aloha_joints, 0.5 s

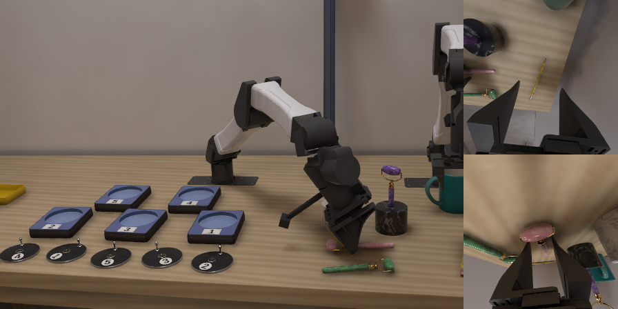R joints 39 57 46 60 62 -56, 452 74 14, -9 53 -84, -99 -15 1, 40. L joints 1 25 73 82 92 -1, 399 299 128, 1 3 -100, 4 100 3, 75. Camera 1568 129 586, -92 -24 -31, -23 97 -8
[0.020, 0.428, 1.274, 1.428, 1.598, -0.019, 1.00, 0.674, 0.991, 0.811, 1.042, 1.083, -0.973, 0.53]

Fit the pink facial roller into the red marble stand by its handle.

[0.020, 0.428, 1.274, 1.428, 1.598, -0.019, 1.00, 0.673, 0.983, 0.829, 1.017, 1.083, -0.970, 0.19]
